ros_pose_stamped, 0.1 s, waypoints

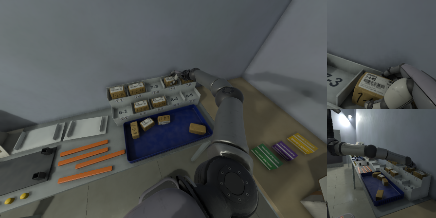R 659 -396 193, 32 53 -78, 94 -31 17, 48, tips 13 8 105, 18 67 105, 3 68 105, -10 69 102. Base. Head -29 52. Camera 117 -39 685, 54 -30 -79, -49 -87 0
pose: {position: {x: 0.6587, y: -0.3965, z: 0.1929}, orientation: {x: -0.748, y: -0.576, z: -0.305, w: 0.121}}
gripper: {position: 0.0477}
thumb: {thumb_x: 0.0128, thumb_y: 0.0075, thumb_z: 0.1045}
index: {index_x: 0.0177, index_y: 0.0675, index_z: 0.1053}
middle: {middle_x: 0.0032, middle_y: 0.0682, middle_z: 0.1055}
ring: {ring_x: -0.0101, ring_y: 0.0690, ring_z: 0.1024}
base: {forward: 0.0000, left: 0.0000, turn_left: 0.000}
head: {pan: -0.507, tilt: 0.907}

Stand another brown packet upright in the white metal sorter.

pose: {position: {x: 0.6593, y: -0.3963, z: 0.1880}, orientation: {x: -0.748, y: -0.577, z: -0.305, w: 0.120}}
gripper: {position: 0.0524}
thumb: {thumb_x: 0.0128, thumb_y: 0.0045, thumb_z: 0.1045}
index: {index_x: 0.0178, index_y: 0.0706, index_z: 0.1054}
middle: {middle_x: 0.0032, middle_y: 0.0710, middle_z: 0.1055}
ring: {ring_x: -0.0101, ring_y: 0.0721, ring_z: 0.1024}
base: {forward: 0.0007, left: 0.0003, turn_left: 0.000}
head: {pan: -0.499, tilt: 0.899}
